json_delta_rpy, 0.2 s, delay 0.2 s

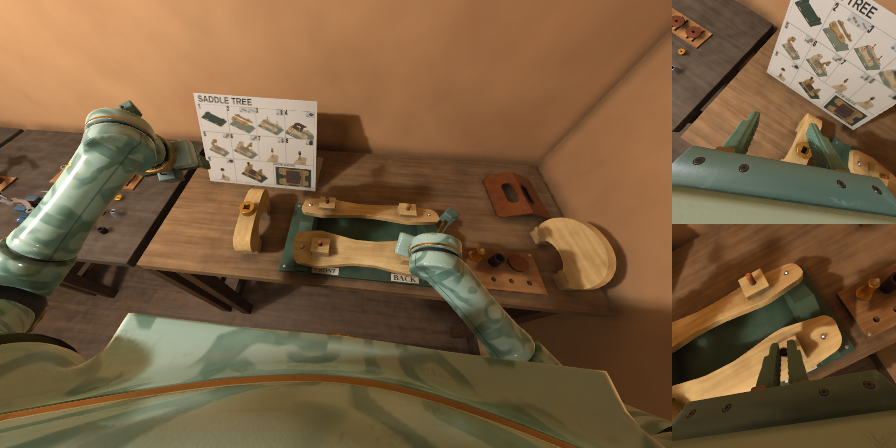R 382 -167 141, 55 -15 -82, -26 -97 0, 11. L 465 404 273, 58 23 -78, 37 -93 0, 66. Base. Camera 96 8 651, 54 6 -84, 11 -99 0

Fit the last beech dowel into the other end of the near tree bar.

{"right": {"position": {"x": 0.3, "y": 0.0, "z": -5.7}, "grip": 0.00}}
